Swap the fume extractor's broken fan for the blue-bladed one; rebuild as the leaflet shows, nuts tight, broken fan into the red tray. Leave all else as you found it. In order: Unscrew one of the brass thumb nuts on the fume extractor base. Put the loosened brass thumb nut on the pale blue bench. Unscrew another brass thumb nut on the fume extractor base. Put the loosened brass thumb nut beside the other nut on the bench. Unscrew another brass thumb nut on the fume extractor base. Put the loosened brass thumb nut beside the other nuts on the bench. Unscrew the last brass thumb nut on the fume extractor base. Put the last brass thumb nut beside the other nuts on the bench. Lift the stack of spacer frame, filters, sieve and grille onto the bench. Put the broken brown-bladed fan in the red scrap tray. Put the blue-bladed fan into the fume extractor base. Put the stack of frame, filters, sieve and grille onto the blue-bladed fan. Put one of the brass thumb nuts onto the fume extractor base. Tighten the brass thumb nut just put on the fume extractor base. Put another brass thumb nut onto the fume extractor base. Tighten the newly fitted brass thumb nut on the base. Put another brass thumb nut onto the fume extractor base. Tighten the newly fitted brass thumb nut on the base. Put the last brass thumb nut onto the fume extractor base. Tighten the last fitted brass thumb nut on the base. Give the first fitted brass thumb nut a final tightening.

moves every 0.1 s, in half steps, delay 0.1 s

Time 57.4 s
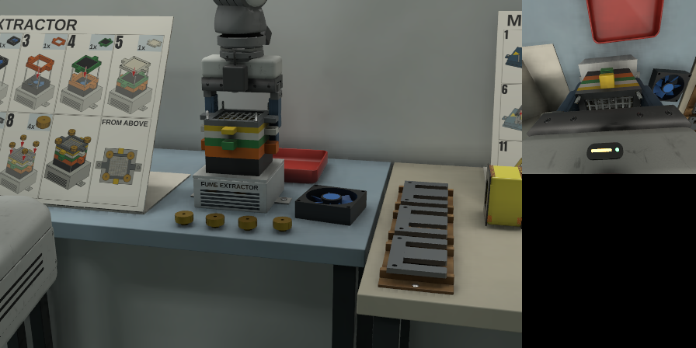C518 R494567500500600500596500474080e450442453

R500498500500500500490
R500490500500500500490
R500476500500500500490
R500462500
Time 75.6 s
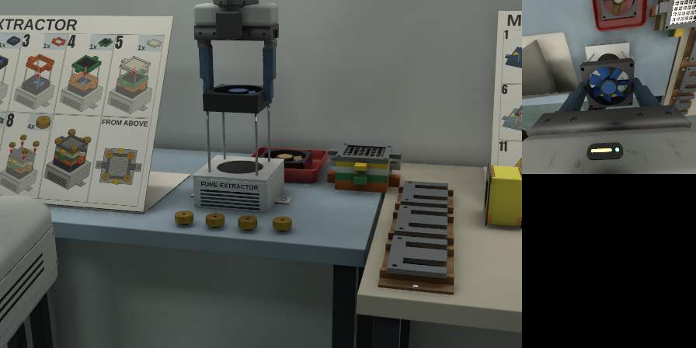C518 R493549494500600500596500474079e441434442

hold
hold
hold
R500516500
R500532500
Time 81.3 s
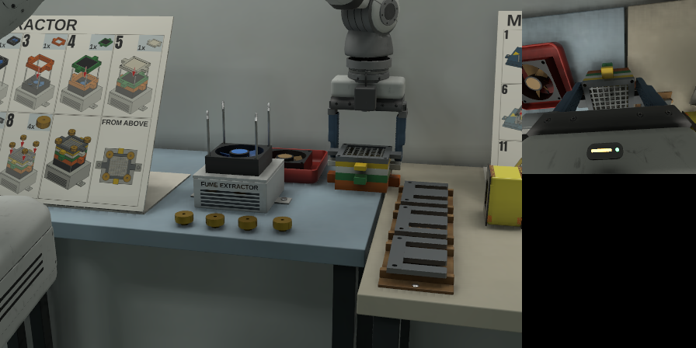C518 R543579516500600501596500474092e479476466

R498534499
R500516500
hold
hold
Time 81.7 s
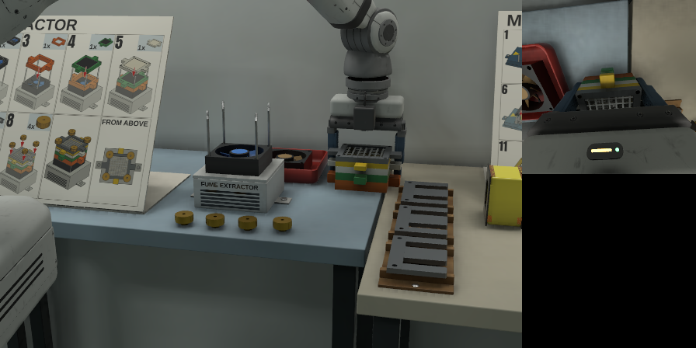C518 R543585516500600501596500474092e480480467

R500500500498500499460
R500500500498500499460
R500500500500500500460
hold
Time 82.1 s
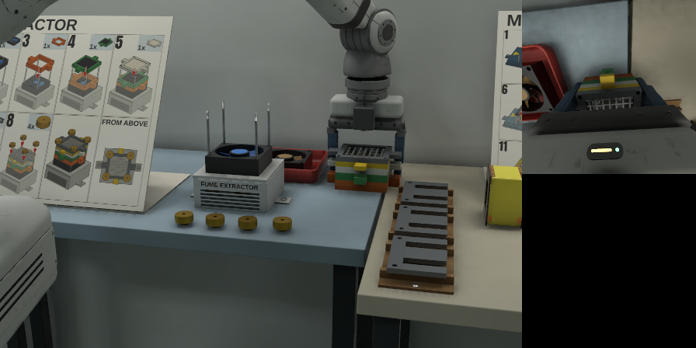C518 R543585516501600500596499474087e480480467

R501500498500500500460
R498500499499500502490
R498496499499500502490
R500482500500500500490
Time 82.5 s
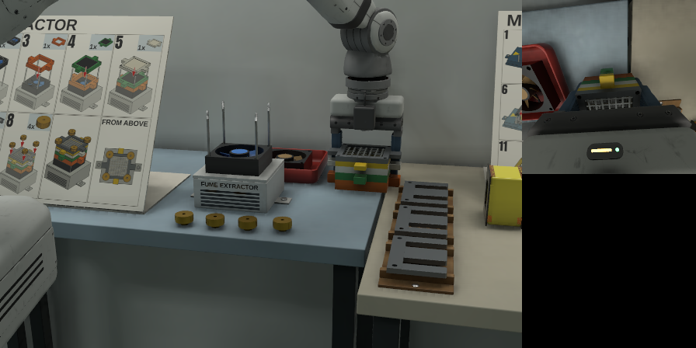C518 R543585516500600500596500474079e480480467

R500466500
R500458500
R500462500
R500478500
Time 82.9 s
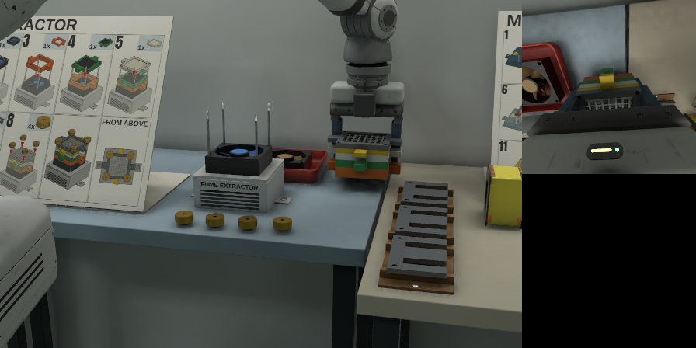C518 R543578516500600500596500474079e479476466

R500490500
hold
hold
R500476500
R498450499
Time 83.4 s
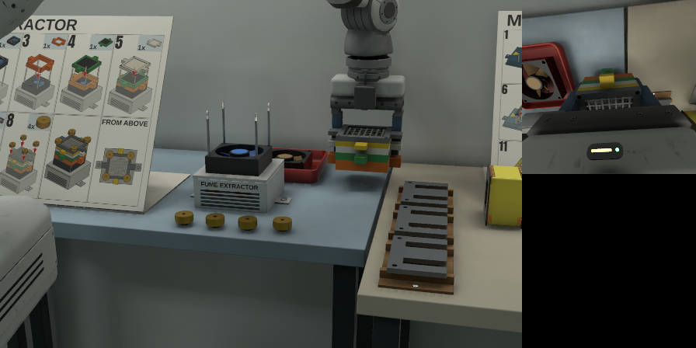C518 R543577516500600500596500474079e479476466

R488420495
R474406491
R453404484
R433416478
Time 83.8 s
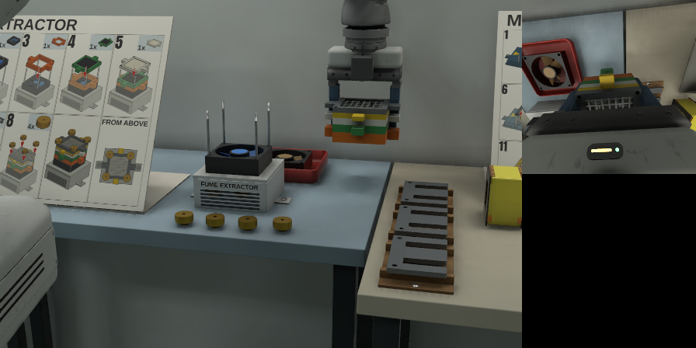C518 R540561515501600500596500474079e472463461

R415436471
R404450469
R399458465
R398460466
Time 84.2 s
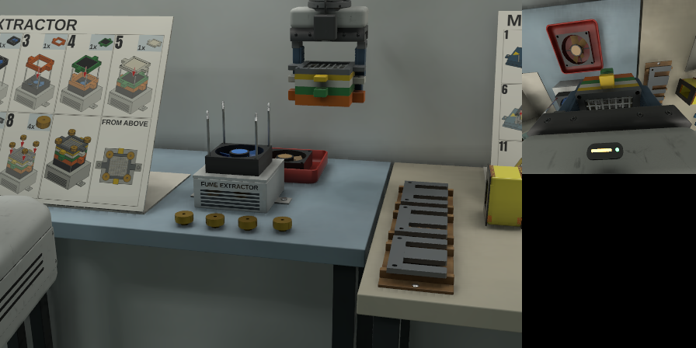C518 R525549510501600500596499474079e461450455

R398462466
R400468466
R412496471
R431528476
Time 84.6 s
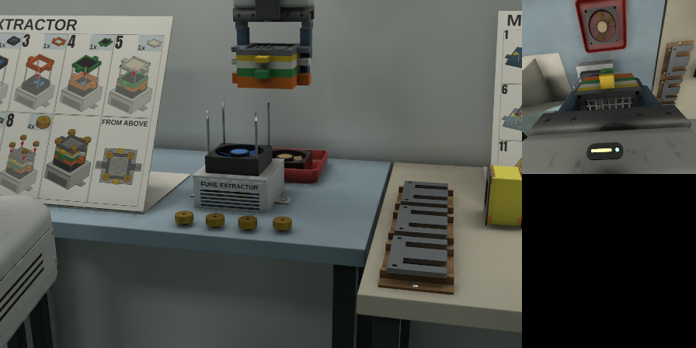C518 R504542503501600500596499474079e446437447

R459544487
R484538494
R497528497
R500518500
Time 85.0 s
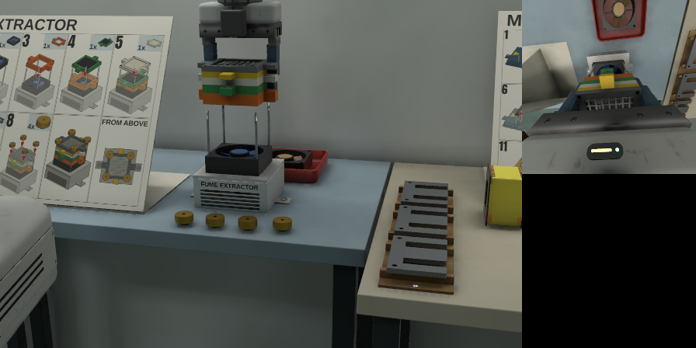C518 R494550500500600500596500474079e443436446

R502508501
R500502500
hold
hold
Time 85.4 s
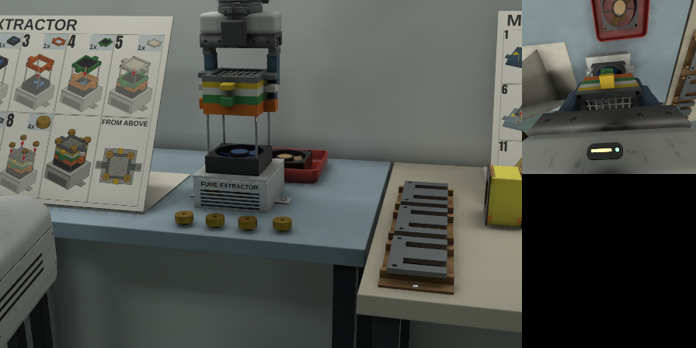C518 R494552500500600500596500474079e444436447

R500514500
R500530500
R500542500
R500544500
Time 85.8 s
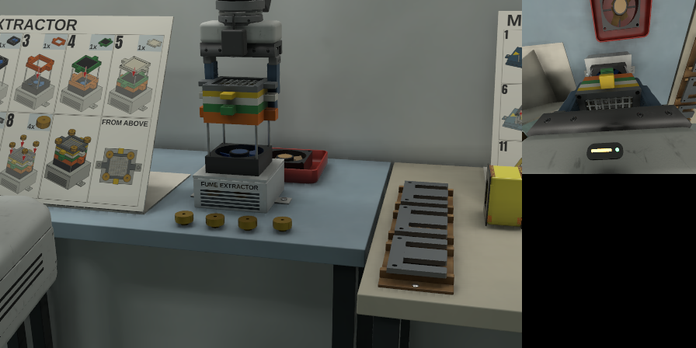C518 R494556500500600500596500474079e445438448

R498546499
R498544499
R498534499
R500522500
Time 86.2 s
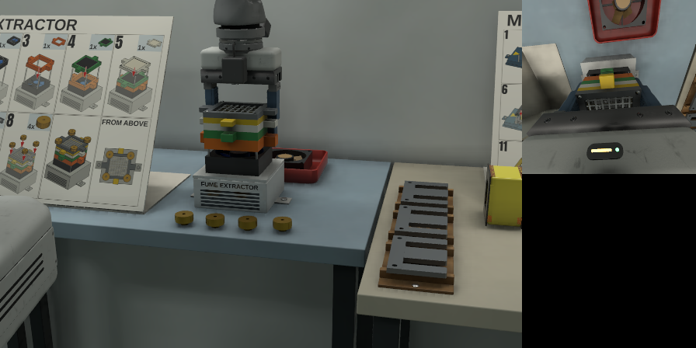C518 R494566500500600500596500474079e449442453

R500510500
hold
hold
R500502500500500500514
hold
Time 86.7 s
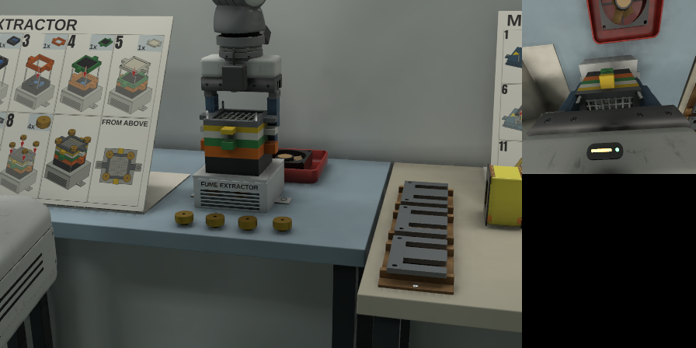C518 R494567500500600500596500473079e450442453

hold
hold
hold
hold
R500488500
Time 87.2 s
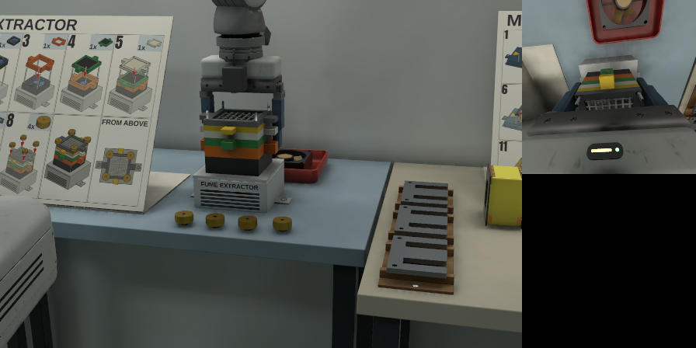C518 R494567500500600500596500474093e450442453

R500470500
R500444500
R500422500
R497416495
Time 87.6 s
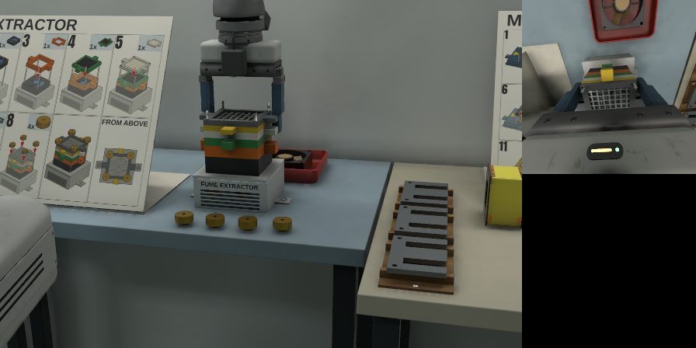C518 R494559500500600500596500474093e447440451

R490424484
R480448465499500502460
R465478445499500502460
R455504429500500500460
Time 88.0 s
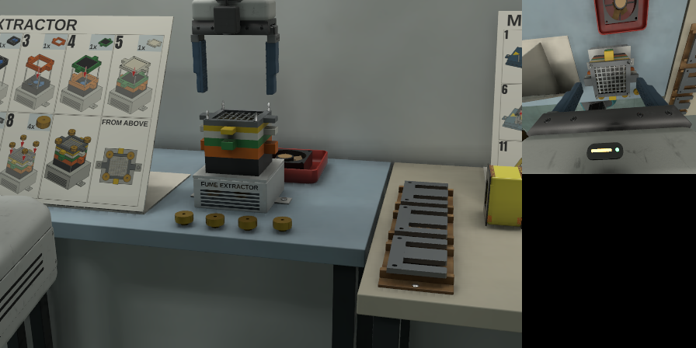C518 R491546495500600500596500474093e440434442

R447516419
R446524415500500500460
R449538418499500502463
R457558430
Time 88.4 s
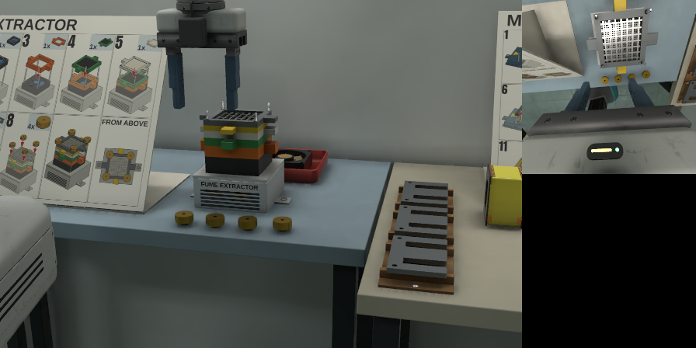C518 R479551477500600500596500474057e431428431

R467578449
R477590468
R489596485
R497584495
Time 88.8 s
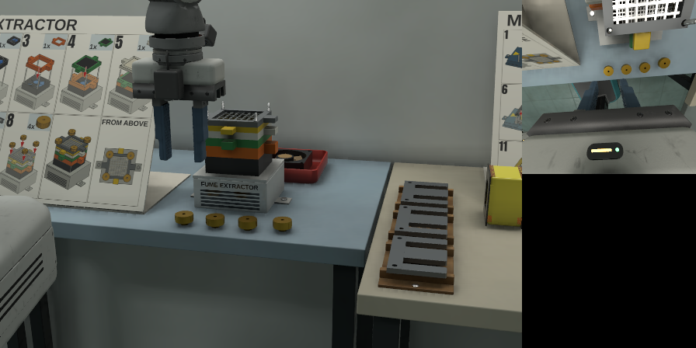C518 R474569469500600500596500474038e439431437

R500564497
R498536499
R500514500
hold
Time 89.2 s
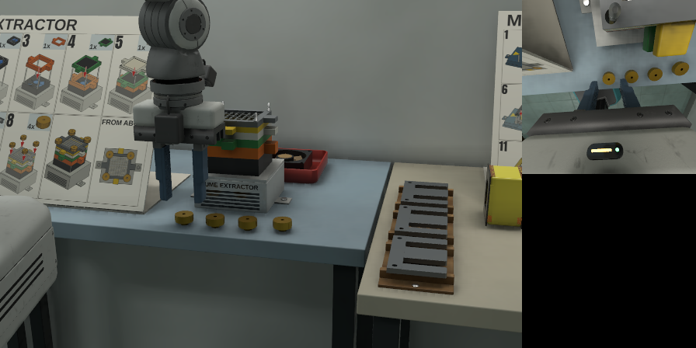C518 R474578469500600500596500474038e445435443

hold
R500500500
R500508500500500500497
R500524500
R500536500
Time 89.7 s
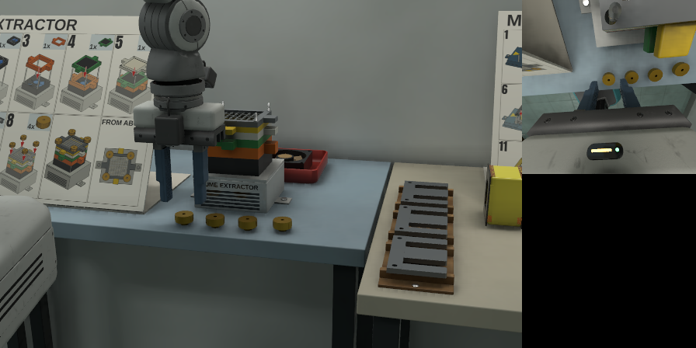C518 R474579469500600500596500474038e446436443

R500538500
R500528500
R500514500
hold
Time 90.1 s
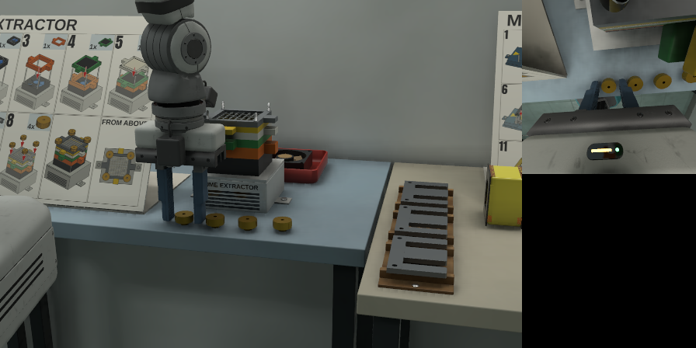C518 R474586469500600500596500474035e451440448

hold
R500498500500500500465
hold
hold
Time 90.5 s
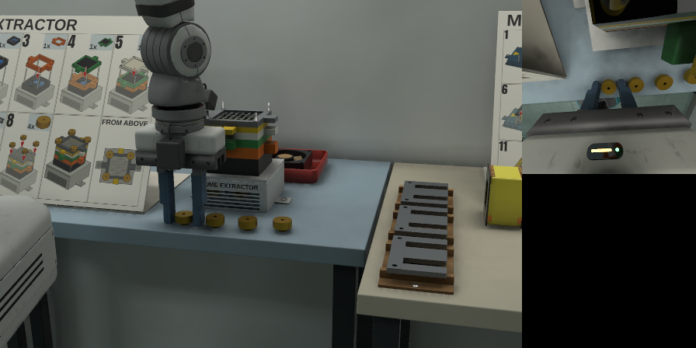C518 R474586469500600500596500474027e451440448

hold
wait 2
R500492500
R500474500
R500462500
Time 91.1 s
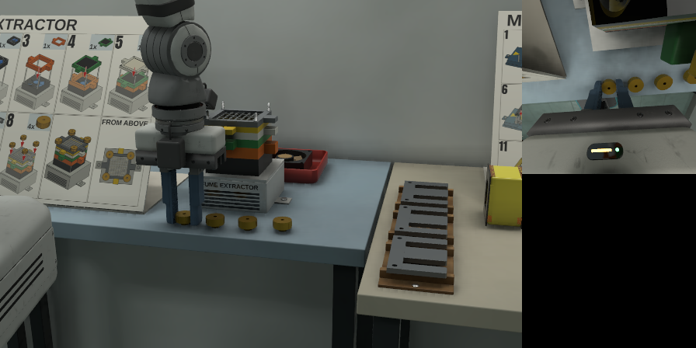C518 R474586469500600500596500474023e450440448

R500460500
R500472500
hold
hold
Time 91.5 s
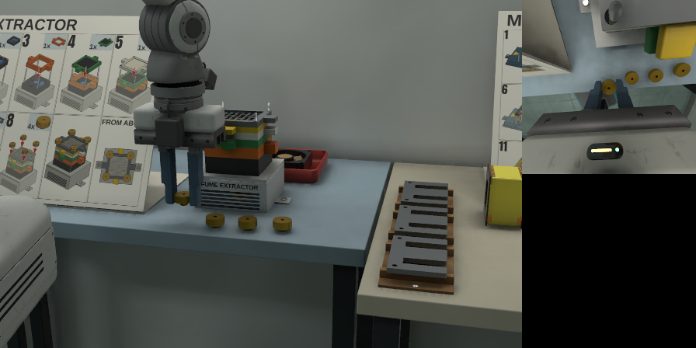C518 R474579469500600500596500474023e445436443

hold
R500478500500498500500
R502452501500494500500
R506424508501492498500
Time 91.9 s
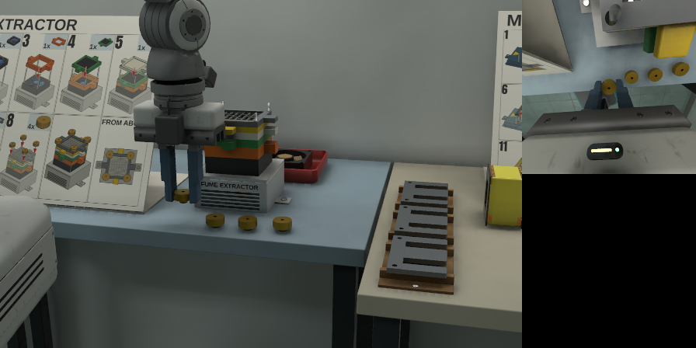C518 R474576469500600500597500474023e442433440

R514410517500490500500
R524408533500488500500
R536416551500486500500
R547430565500486500500
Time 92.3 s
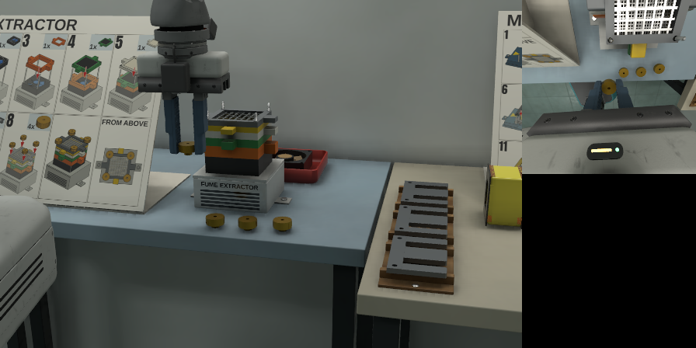C518 R477560472500600500598500481023e434429433

R553442573499488502500
R551454579500488500500
R543462580500488500500
R518474581500488500500
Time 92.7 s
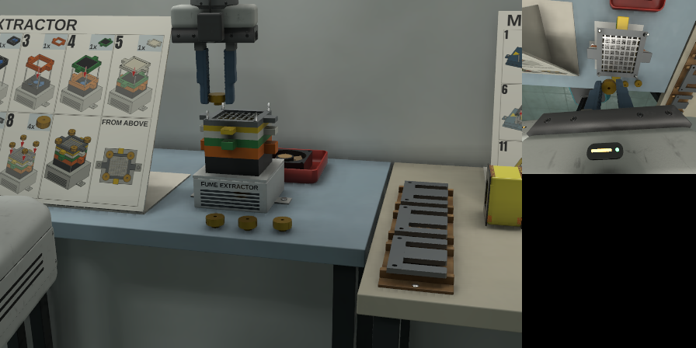C518 R487547487500600500600500490023e436430436

R497484581500490500500
R483504567501490498500
R480524546503492500500
R488536521503494500500
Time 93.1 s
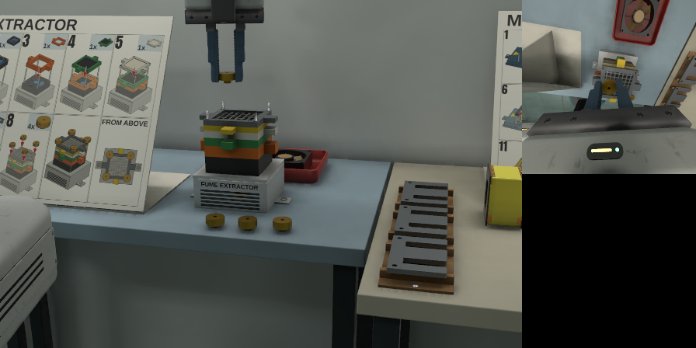C518 R488544503500600499600500498023e438434444

R495536506
R498528499500498500500
R500518500
R500508500
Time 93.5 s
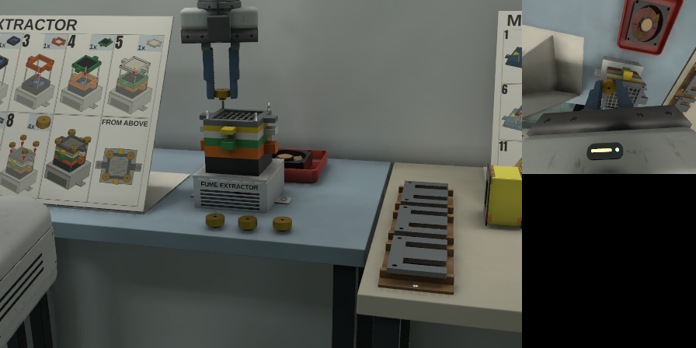C518 R486551506500600500600500501023e440436448

hold
hold
R500508500
R500514500500508500500
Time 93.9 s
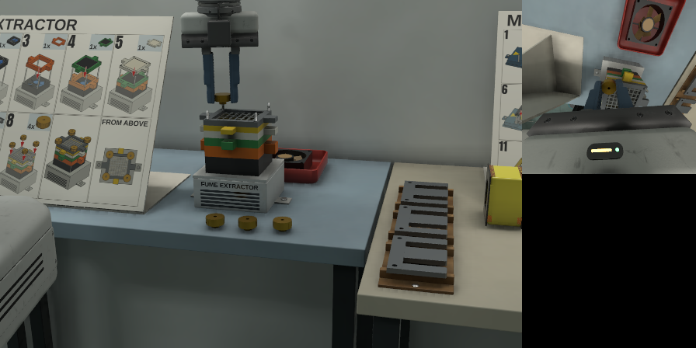C518 R486552506500600500600500501023e440436449

R500512500500546500500
R500504500500588500500
R500504500500612500500
R500504500500616500500
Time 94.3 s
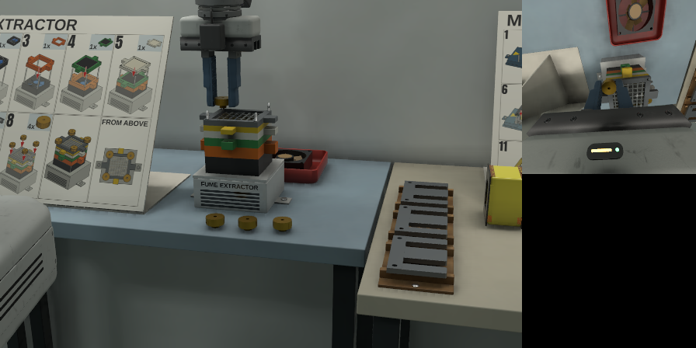C518 R487553506500600500592500461023e441437450

R500504500501616498500
R500504500501610498510
R500504500500572500508
hold
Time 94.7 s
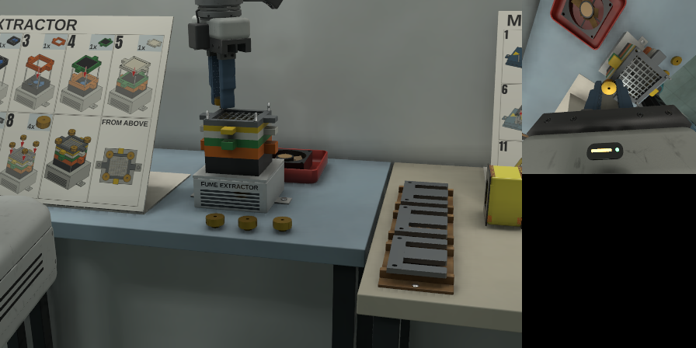C518 R487553506500600500539500408027e441437449

hold
hold
R502498494
R505496491
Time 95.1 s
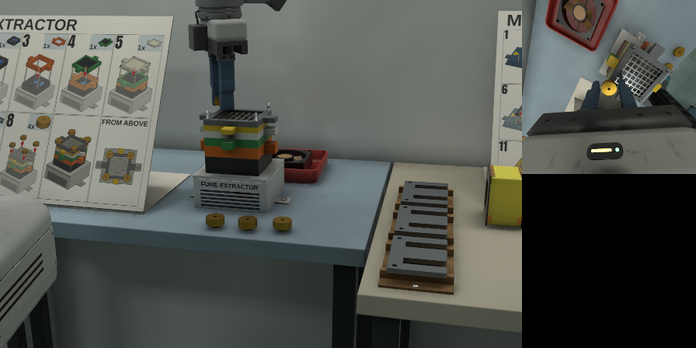C518 R487554506500600500534500406031e441437450

R518496494
R528498500
R535500490
R529500475
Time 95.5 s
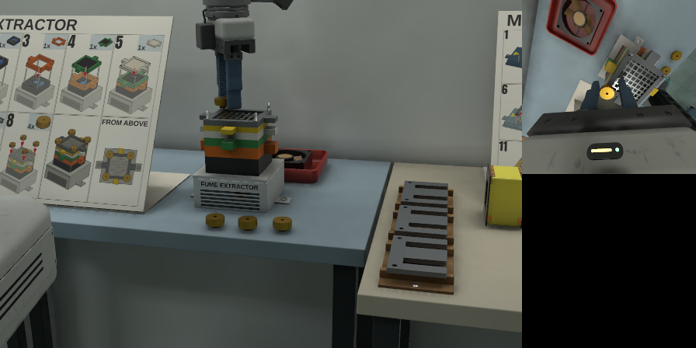C518 R490553506500600500534500406032e442437450

R516500462
R501500459
R482498469500500500500
R468498476
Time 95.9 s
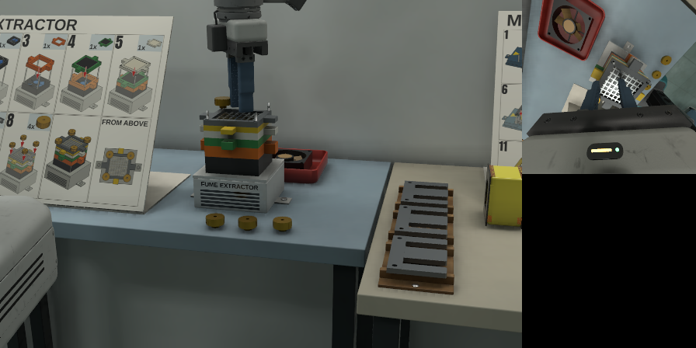C518 R494553499501600500533500406031e444437447

R459498484
R460498495
R465498507
R471498522
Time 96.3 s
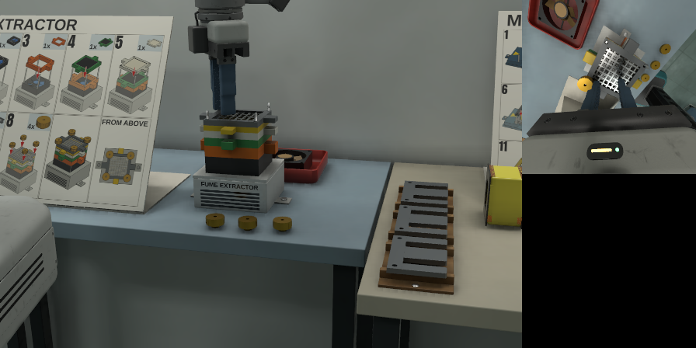C518 R486553496500600500533500406030e440434444

R483498536
R498498540
R517498535
R534498528
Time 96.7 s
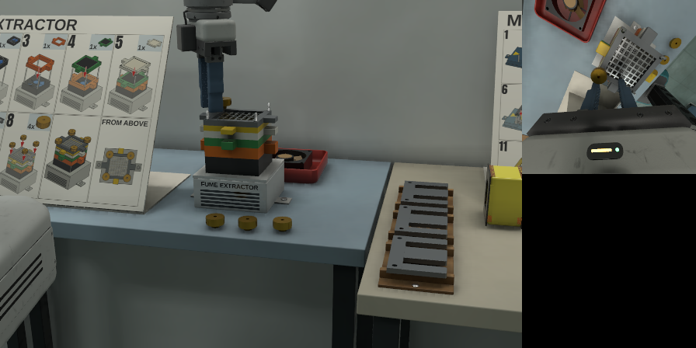C518 R483553501499600499534500406031e439435446

R546498517
R543498505
R536500491
R529500475
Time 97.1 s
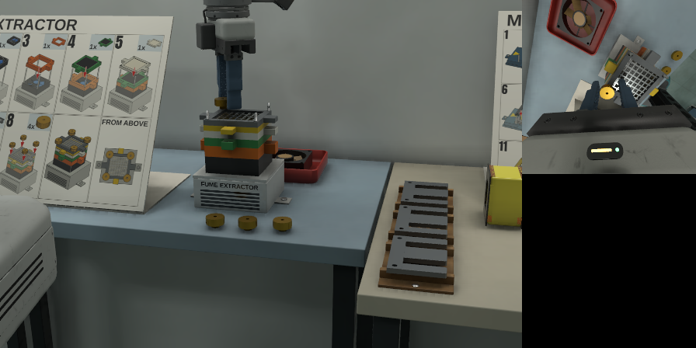C518 R490553506499600501534501406032e443437449

R516500462
R501500459
R483498470
R468498476
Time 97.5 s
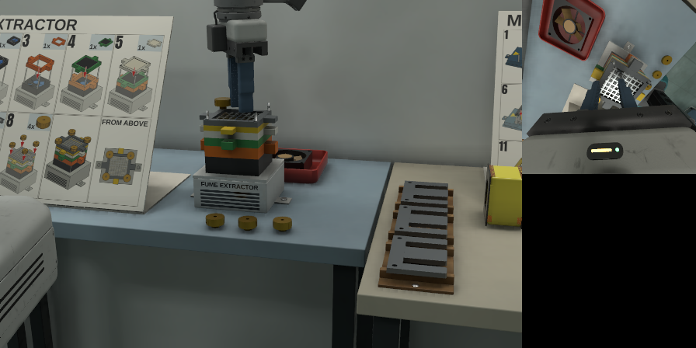C518 R494553499500600501533501406031e444437447

R457498482
R458498494
R465498507
R472498524
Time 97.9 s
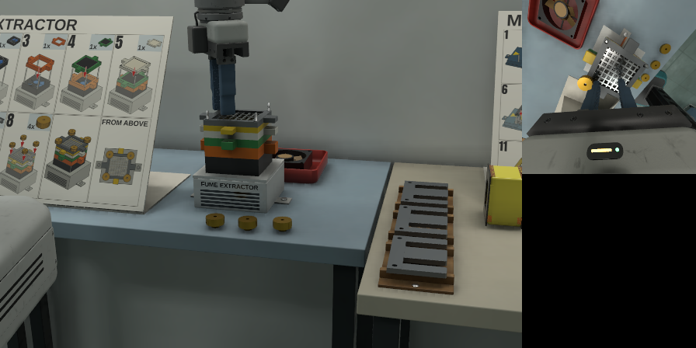C518 R486553496500600500533500406030e439434444

R483498536
R498498540
R516498534
R534498528
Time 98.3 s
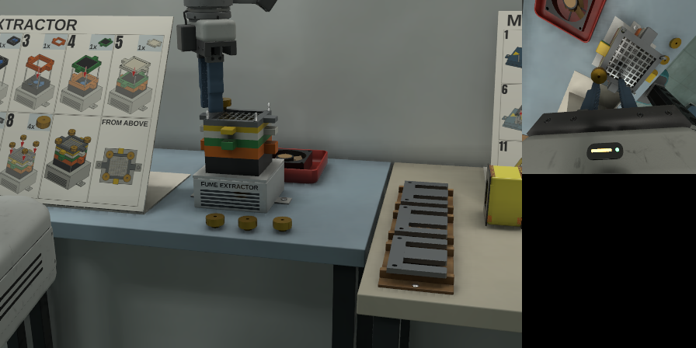C518 R483553501499600499534500406031e439435446

R546498517
R543498505
R536500491
R532500474
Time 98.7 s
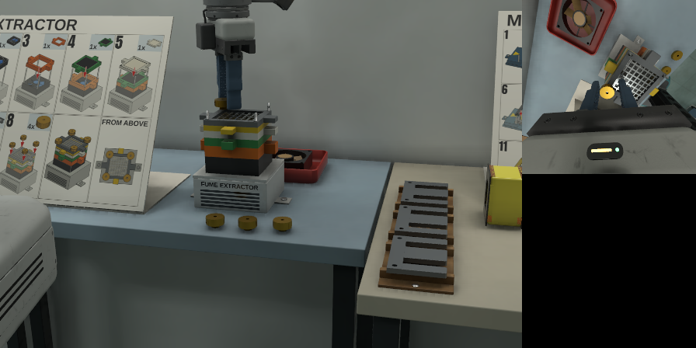C518 R490553506499600501534501406032e443437449

R523500457
R510500451
R490498463
R471498473
